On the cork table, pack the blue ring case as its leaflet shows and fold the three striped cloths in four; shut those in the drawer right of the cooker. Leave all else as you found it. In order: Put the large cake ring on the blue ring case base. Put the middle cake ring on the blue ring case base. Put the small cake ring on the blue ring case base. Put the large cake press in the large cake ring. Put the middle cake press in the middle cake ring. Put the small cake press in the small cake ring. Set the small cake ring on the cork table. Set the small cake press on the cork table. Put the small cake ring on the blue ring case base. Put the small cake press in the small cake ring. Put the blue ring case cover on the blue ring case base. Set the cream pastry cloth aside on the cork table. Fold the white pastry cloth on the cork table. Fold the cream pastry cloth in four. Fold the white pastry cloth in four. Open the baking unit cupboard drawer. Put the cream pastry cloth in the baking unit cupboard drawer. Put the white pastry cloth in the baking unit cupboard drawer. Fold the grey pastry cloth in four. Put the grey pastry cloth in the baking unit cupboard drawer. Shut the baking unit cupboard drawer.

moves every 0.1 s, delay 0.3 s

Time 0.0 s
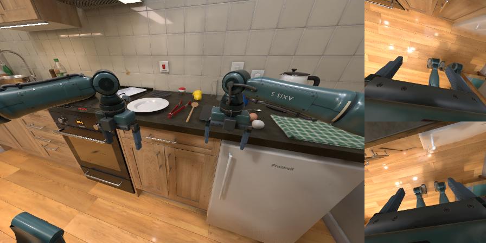C529 R538572336501600500596499473110e591526283 L450572334500600499596499472110e388528293 E516529

hold
E509499
E531497
E563494
E596491
E624489
E641487
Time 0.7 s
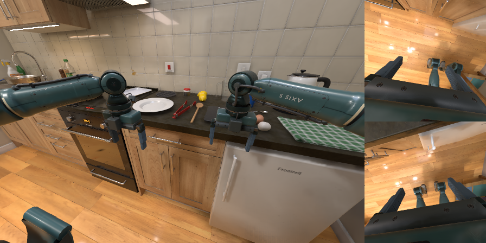C528 R549572331501600500593499463110e597526273 L461573339500600499593499462110e395529305 E522528

E646487
E637488
E616490
E584492
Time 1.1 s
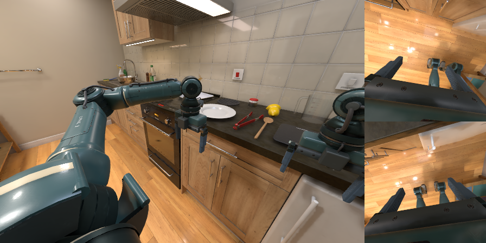C526 R592573297500600499565499424110e607527223 L518574344500600499565499424110e443530345 E549526

E549495
hold
hold
hold
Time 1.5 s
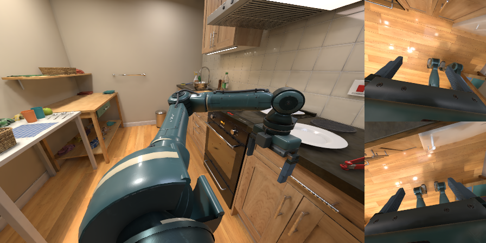C523 R615574244500600499521499402110e593528173 L572575322499600499521499402110e507531358 E578523

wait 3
E497500
E487500
E470500
E447500
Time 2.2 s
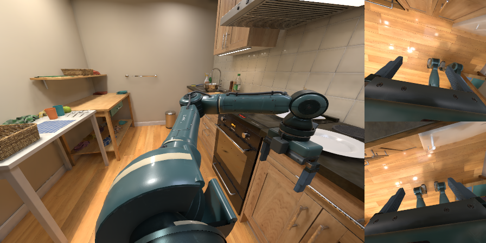C523 R615574241500600499518499402110e592529170 L575575320499600499518499402110e511531357 E580523

E423500
E399500
E377500
E358500
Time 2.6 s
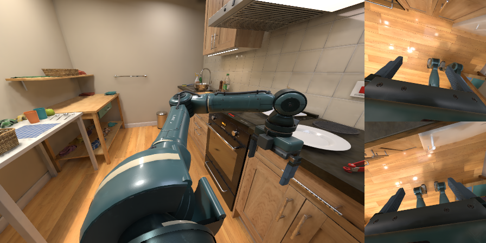C523 R612574257500600499532499405110e599529183 L561575329499600499532499405110e492531357 E572523

E342500
E330500
E321500
E316500
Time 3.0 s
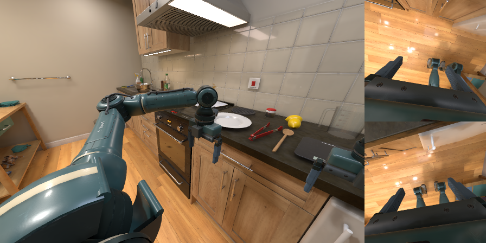C523 R588574302500600499570499428110e607529229 L511575345500600499569499428110e437531341 E546523

E315500
E318500
E324500
E335500
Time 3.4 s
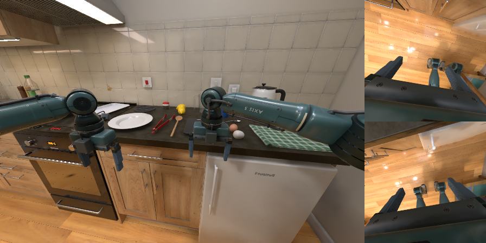C523 R501574341501600500600499505110e568529308 L418575312501600499600499504110e372531253 E497523

E348500
E366500
E385500
E408500
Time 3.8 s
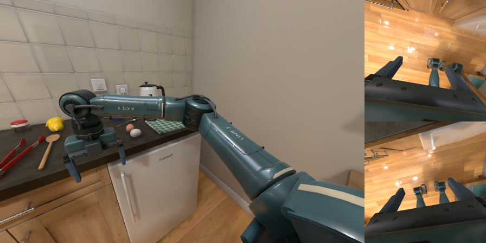C523 R422574310501600500570499572110e494529332 L382575232501600500570499571110e388531158 E454523

E432500
E458500
hold
hold
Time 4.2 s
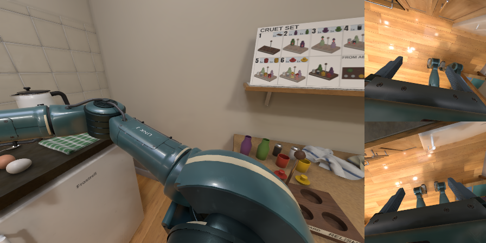C523 R394574268500600501532499595110e449529318 L391575180501600500532499595110e428531116 E429523

hold
hold
hold
hold
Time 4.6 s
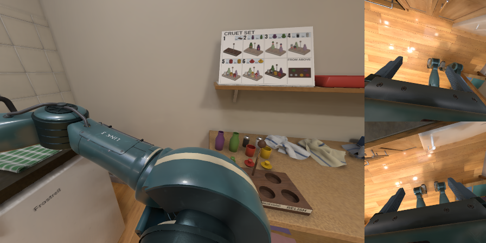C523 R389574252500600501518499598110e436529310 L399575164501600500518499598110e445531106 E420523

hold
R500498500 L500498500
R500493500e500493500 L500493500e500493500
R500487500e500487500 L500487500e500487500
R500482500e500482500 L500482500e500482500
R500478500e500479500 L500478500e500480500
R500474500e500476499 L500474500e500477500
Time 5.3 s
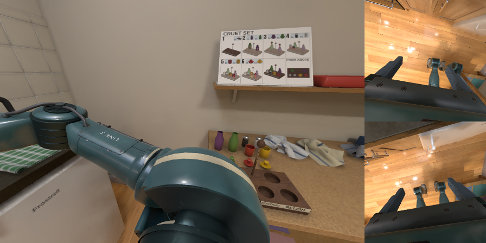C523 R389574252500600501518499598110e436528310 L399574164501600500518499598110e445531106 E420523

R500475500e500477499 L500475500e500477500
R500478500e500478500 L500478500e500478500
R500478500e500478500 L500478500e500478500
R500479500e500479500 L500479500e500478500
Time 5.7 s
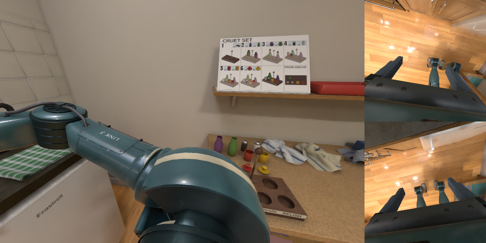C523 R389573252500600501518499598110e436528310 L399573164501600500518499598110e445531106 E420523

R500479500e500479500 L500479500e500479500
R500479500e500479500 L500479500e500479500
R500479500e500479500 L500479500e500479500
R500479500e500479500 L500479500e500479500
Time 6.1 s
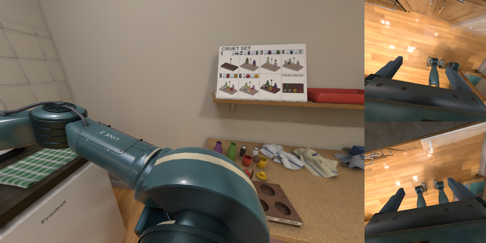C523 R389573252500600501518499598110e436527310 L399573164501600500518499598110e445529106 E420523

R500480500e500479500 L500480500e500479500
R500479500e500479500 L500479500e500479500
R500480500e500480500 L500480500e500480500
R500480500e500480500 L500480500e500480500
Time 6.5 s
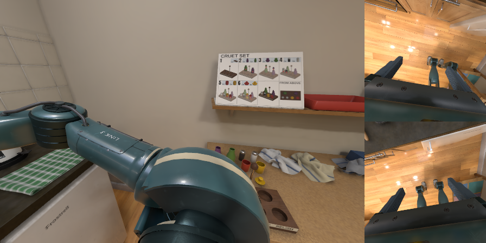C523 R389573252500600501518499598110e436528310 L399573164501600500518499598110e445530106 E420523

R500480500e500480500 L500480500e500480500
R500481500e500480500 L500481500e500480500
R500485500e500482501 L500485500e500481500
R500490500e500487501 L500490500e500485499
